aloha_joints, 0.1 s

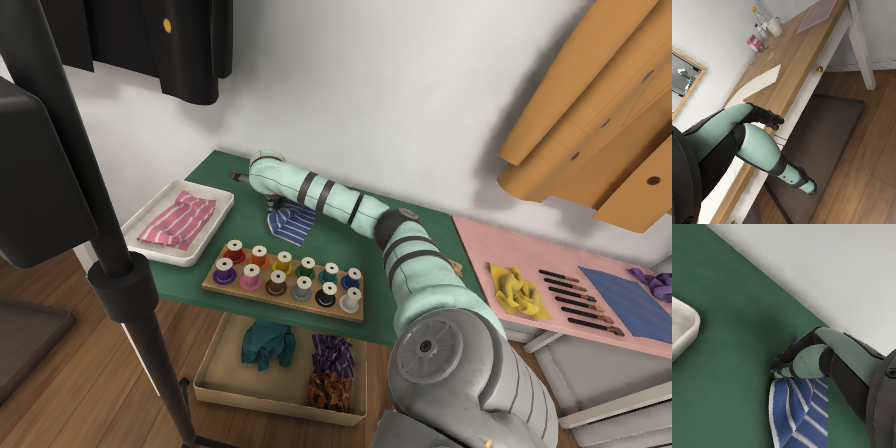R joints 49 70 -27 85 69 -105 126, 606 -509 24, 9 3 -100, 31 -95 0, 0, tips 10 37 105, 18 46 107, 3 50 105. L joints 90 63 -55 95 87 -97 90, 666 220 168, 0 0 -100, -99 -16 0, 81, tips 13 10 103, 18 -89 104, 3 -89 105. Torso joints 112. Base. Head -55 30. Camera 212 -75 499, 31 -71 -63, -78 -57 26
[1.574, 1.102, -0.967, 1.656, 1.527, -1.697, 1.574, 1.00, 0.013, 0.010, 0.103, 0.018, -0.089, 0.104, 0.003, -0.089, 0.105, 0.860, 1.215, -0.479, 1.484, 1.209, -1.836, 2.205, 0.00, 0.010, 0.037, 0.105, 0.018, 0.046, 0.107, 0.003, 0.050, 0.105, 0.112, 0.000, 0.000, 0.000, -0.961, 0.522]

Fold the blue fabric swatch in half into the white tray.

[1.573, 1.102, -0.968, 1.656, 1.526, -1.697, 1.574, 1.00, 0.013, 0.010, 0.103, 0.018, -0.089, 0.104, 0.003, -0.089, 0.105, 0.816, 1.257, -0.440, 1.541, 1.220, -1.789, 2.214, 0.00, 0.015, 0.062, 0.094, 0.016, 0.027, 0.098, 0.004, 0.044, 0.103, 0.112, 0.000, 0.000, 0.000, -0.961, 0.523]
